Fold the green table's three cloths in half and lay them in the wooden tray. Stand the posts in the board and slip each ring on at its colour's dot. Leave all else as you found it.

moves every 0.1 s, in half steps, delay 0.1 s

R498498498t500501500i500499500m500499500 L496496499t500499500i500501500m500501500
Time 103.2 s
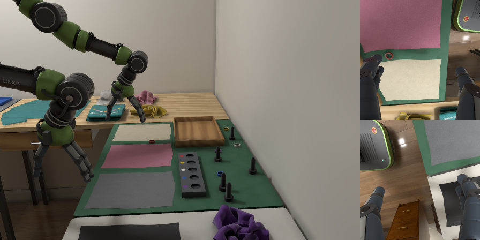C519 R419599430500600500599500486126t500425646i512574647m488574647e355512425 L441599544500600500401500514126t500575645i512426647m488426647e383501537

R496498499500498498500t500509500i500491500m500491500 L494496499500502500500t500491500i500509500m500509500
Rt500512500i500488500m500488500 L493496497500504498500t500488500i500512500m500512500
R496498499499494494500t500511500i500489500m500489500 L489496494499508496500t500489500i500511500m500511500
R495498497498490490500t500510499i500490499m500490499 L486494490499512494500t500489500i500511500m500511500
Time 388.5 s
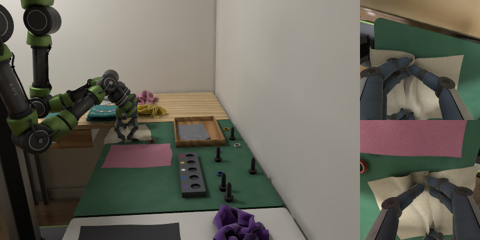C519 R441624555499600500401499487004t500500645i512520647m488522646e372597490 L437624592500600500598500519000t500490639i512474645m488478645e338596587

R500502500t500510494i500489497m500491497
R500500498t500506497m500492498 L500498500
R500496498t500491504i500498501m500498501 L498494500
R500492498t500491505i500498501m500499502 L498490500
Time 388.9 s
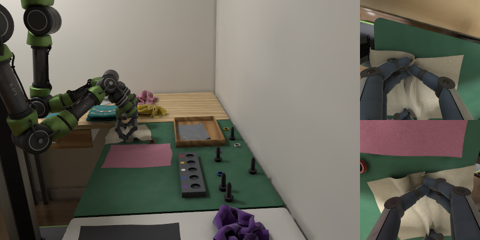C519 R441624555500600500401500487000t500508641i512515645m488516645e372597490 L437624592499600500598501519000t500490639i512474645m488478645e338597587

R500486500i500497501m500498502 L498486498
R500484500i500496501m500497501 L498484498m500502500
R498482500i500496500m500495500 L498482498
R498482498i500495500m500494500 L498482498
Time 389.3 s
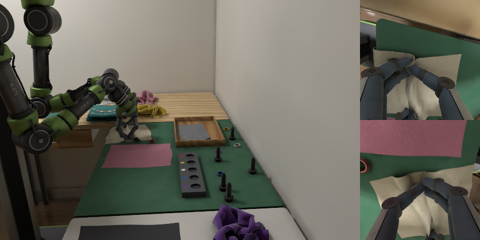C519 R441623555500600500401500487000t500499646i512513647m488514647e372596491 L437622592500600500598500519000t500490639i512475645m488478645e339597587

R498482498i500494500m500494500 L498482498i500501500
R498486498m500494500 L500486498
Ri500494499m500494499 L500492500
Rt500497499i500498499m500498499
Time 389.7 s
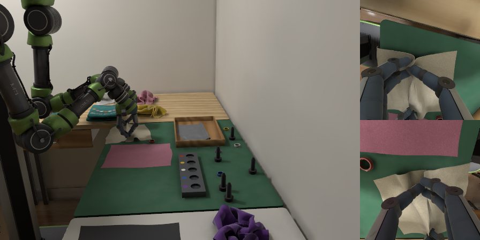C519 R441620555500600500401500487000t500498646i512508648m488508647e373596491 L437620592500600500598500519000t500490639i512476645m488478645e340597587

hold
hold
Rt500502499i500497499m500498499
Rt500505497i500496498m500496498
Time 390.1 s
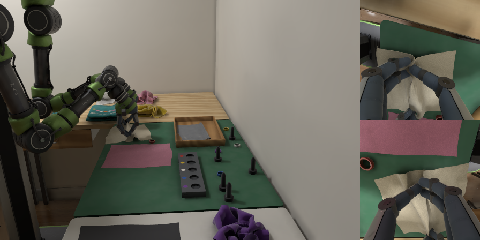C519 R441620555500600500401500487000t500496645i512506647m488506646e373596492 L437620592500600500598500519000t500490639i512476645m488478645e340597587

Rt500495500i500505500m500505500
R498498498500500498500t500477501i500521501m500521501
R498496498501500496500t500466501i500527501m500528501
R498494498501500494500t500470500i500524500m500525500
R498492498501500492500i500518499m500518499
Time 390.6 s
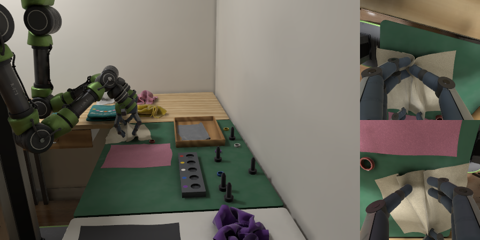C519 R441619555501600500401501487037t500471646i512525647m488526647e372596491 L437620592500600500598500519000t500490639i512476645m488478645e340597587

R498490500502500490500
R496490501502500490500m500505500
R496490501502500490500
R496492499500500488500i500501500
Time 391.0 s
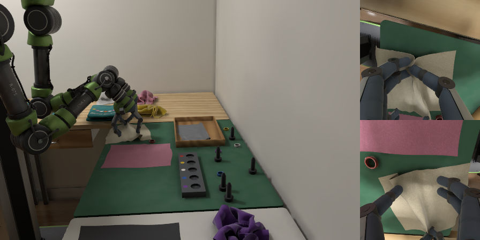C519 R441618555506600501401506487062t500460645i512538646m488539646e371597490 L437620592500600500598500519000t500490639i512476645m488478645e340597587

R498496498502500488500
R498498498502500488500
R498500498502500488500
R498500500502500488500
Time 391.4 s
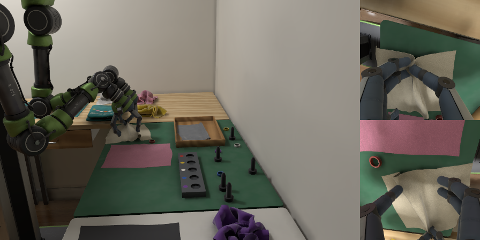C519 R441617555513599502402513487062t500460645i512539646m488539647e369597488 L437620592500600500598500519000t500490639i512476645m488478645e340597587

R496502499502500488500
R496504499502500488500
R496504499502500488500
R498506498500500490500
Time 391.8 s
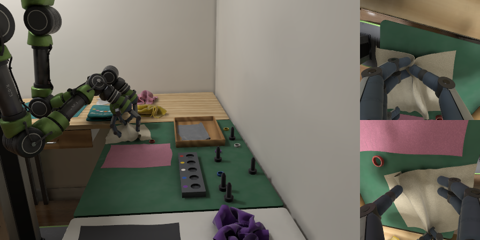C519 R441618555521598503403521487062t500460645i512539646m488539647e366598485 L437620592500600500598500519000t500490639i512476645m488478645e340597587

R498508498501500492500
R498510498
R498512500
R498512500500500498500 L498498498
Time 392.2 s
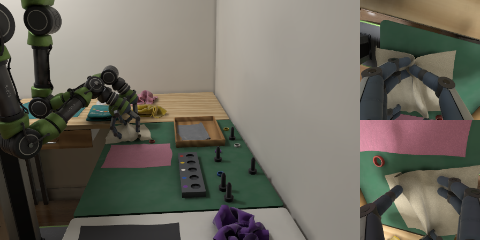C519 R441619555524597503404524487062t500460645i512539646m488539647e365598484 L437620592500600500598500519000t500490639i512476645m488478645e340597587

R498512498
R498510498
R498508498
R494506499
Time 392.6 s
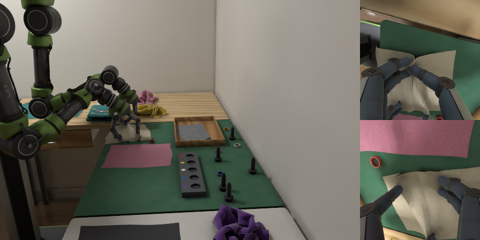C519 R441621555525597503404525487062t500460645i512539646m488539647e365598483 L437620592500600500598500519000t500490639i512476645m488478645e340597587

R491504497
R486502498
R481502497
R477502497
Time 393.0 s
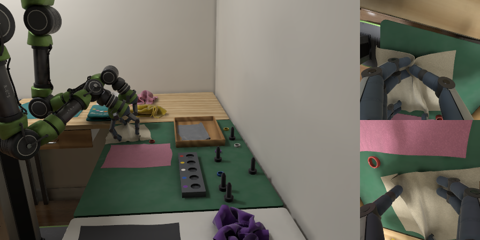C519 R440622555525597503404525487061t500460645i512537646m488537646e364598482 L437620592500600500598500519000t500490639i512476645m488478645e340597587

R477500495i500503500m500503500
R477500495
R477500495i500504501
R475500496i500504501m500504501
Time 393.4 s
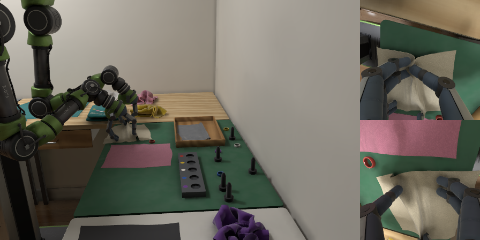C519 R437622555525597503404525487061t500460645i512537646m488537646e363598481 L437620592500600500598500519000t500490639i512476645m488478645e340597587

R475500496
R475502496i500504501
R475502496m500504500
R475502498i500505500
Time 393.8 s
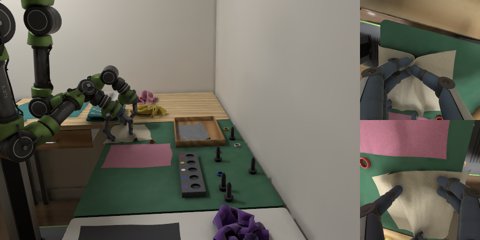C519 R433622554525597503404525487061t500460645i512537647m488538647e362598479 L437620592500600500598500519000t500490639i512476645m488478645e340597587

R477502497
R479502497
R479502495m500504500
R483502496i500505500
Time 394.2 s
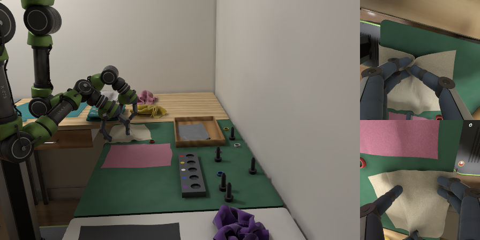C519 R430622554525597503404525487062t500460645i512538646m488539646e361598477 L437620592500600500598500519000t500490639i512476645m488478645e340597587

R488502498 Lm500503499
Ri500505501
Ri500505501m500504501
R496502499
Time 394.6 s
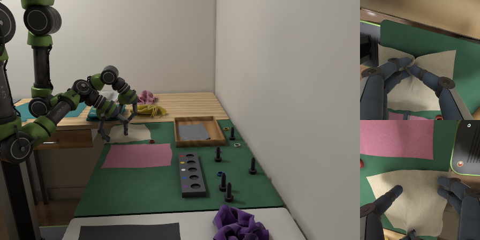C519 R428622554525597503404525487062t500460645i512539646m488539646e360598477 L437620592500600500598500519000t500490639i512476645m488478645e340597587

Rm500504501
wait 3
R498502498i500506500m500505500
R500500498500498500500
R500496500500498502500
R502492500501496504500
R506490499499496506500
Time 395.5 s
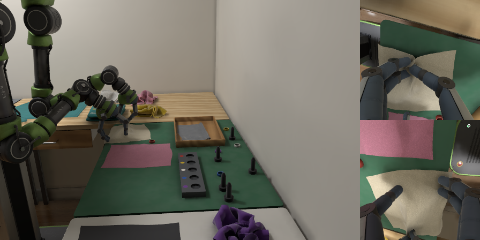C519 R428621554524597503404524487064t500460645i512541647m488540647e360598477 L437620592500600500598500519000t500490639i512476645m488478645e340597587

R510488498499496508500i500500501m500499500
R512492500498496512500i500496500m500497500
R516496502498498516500i500495500m500496500
R520500501497498521500
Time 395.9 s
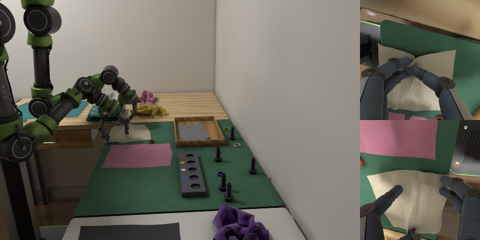C519 R430620554519598503403520485066t500460645i512543647m488542647e362598479 L437619592500600500598500519000t500490639i512476645m488478645e340597587

R523504503497498523500
R520508501495500521500
R518508501497500519500
R514510500496500515500
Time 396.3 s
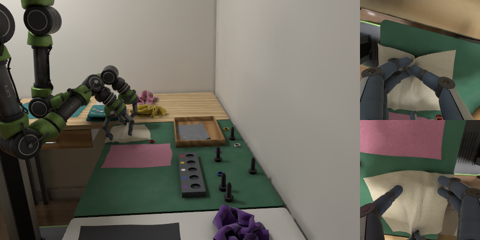C519 R433621554506600501402506483063t500460645i512539647m488539647e367598485 L437620592500600500598500519000t500490639i512476645m488478645e340597587

R508510501498500510500
R504512499499500506500
R500512500
R500510498500500502500
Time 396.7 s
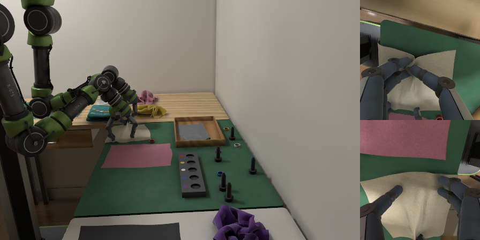C519 R435623554500600500401500483063t500460645i512539647m488539647e368597487 L437620592500600500598500519000t500490639i512476645m488478645e340597587

R500510498
hold
hold
R498506498
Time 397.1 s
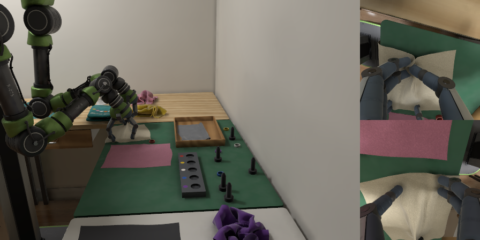C519 R435624554499600500401499483063t500460645i512540647m488539647e368597487 L437619592500600500598500519000t500490639i512476645m488478645e340597587

Ri500499500
hold
hold
Rt500505500i500495500m500495500
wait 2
Rt500505500i500495500m500495500
Rt500505500
R500506498i500499500m500495500
Rt500505500m500495500
Rm500495500
Rt500505500
R498506498t500500501i500499500m500495500
Rt500499500
Rt500504500i500497500m500497500
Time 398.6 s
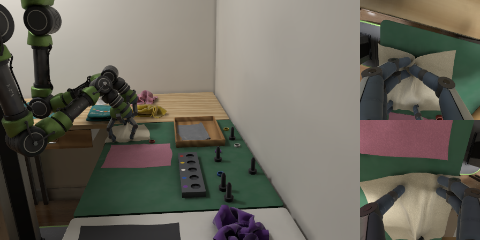C519 R435624554499600500401499483057t500464646i512539647m488537647e368597487 L437619592500600500598500519000t500490639i512476645m488478645e340597587

Rt500510498i500492499m500493499
Rt500516497i500488499m500489498
Rt500517496i500488498m500487497
Rt500513497i500489499m500485498
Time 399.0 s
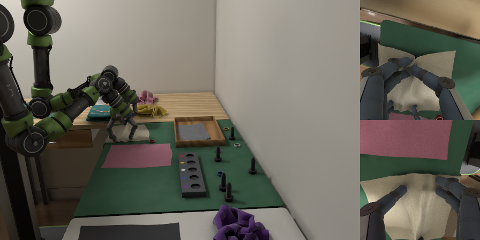C519 R435624554499600500401499483046t500471644i512533646m488535646e368597487 L437619592500600500598500519000t500490639i512476645m488478645e340597587

Rt500510498i500487498m500488498
Rt500507499i500487498m500491499
Rt500495504i500503501m500502502
Rt500496504i500507502m500500503
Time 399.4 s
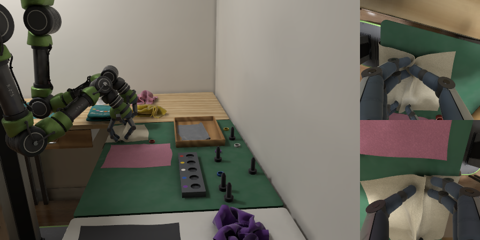C519 R435624554499600500401499483019t500486641i512525645m488519644e368597487 L437619592500600500598500519000t500490639i512476645m488478645e340597587

Rt500498503m500500502
Rt500501502m500498501
R498500498t500502501m500496501
Rt500503501
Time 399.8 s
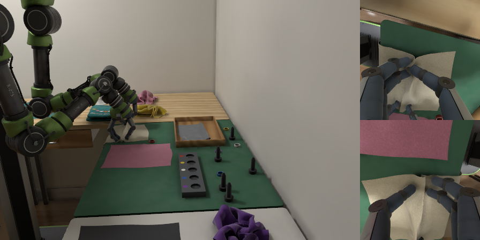C519 R435624554499600500401499483023t500484645i512528646m488519646e368597487 L437619592500600500598500519000t500490639i512476645m488478645e340597587

R498500498t500504500m500495500
Rt500505500m500494499
Rt500505500m500493499
Rt500505500m500494499
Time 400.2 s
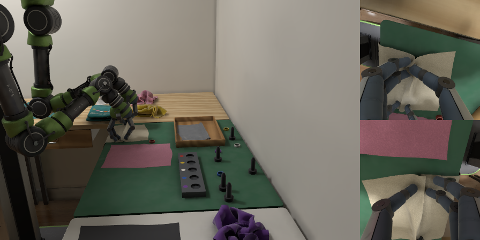C519 R435624554499600500401499483018t500488645i512531647m488516647e368597487 L437620592500600500598500519000t500490639i512476645m488478645e340597587

Rt500505500m500495500
Rt500506500m500495500
Rt500501500m500495500
Rm500494500
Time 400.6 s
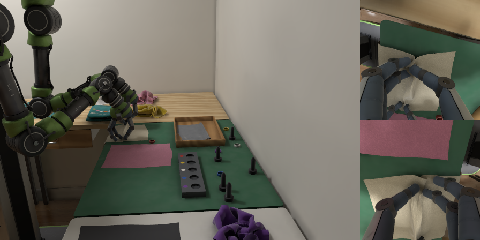C519 R435624554500600500401500483013t500491646i512531647m488511647e369597487 L437619592500600500598500519000t500490639i512476645m488478645e340597587

Rm500494500
Rm500494499
Rm500493499
Rt500506497i500496499m500495497
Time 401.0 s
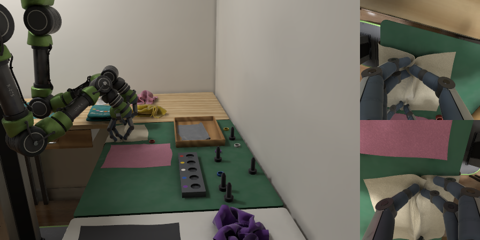C519 R435624554499600500401499483012t500490646i512531647m488507648e368597487 L437619592500600500598500519000t500490639i512476645m488478645e340597587

Rt500512494i500492498m500491495
Rt500517491i500487497m500487493
Rt500514493i500490498
Rt500511495
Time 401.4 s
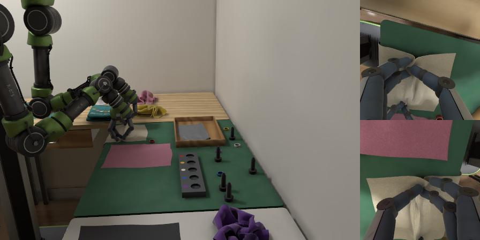C519 R435624554499600500401499483000t500498642i512522644m488505646e368597487 L437620592500600500598500519000t500490639i512476645m488478645e340597587

hold
Rt500508497m500487495
Ri500499500m500486494
hold
Rt500508496i500498500m500485494
Rt500508496
hold
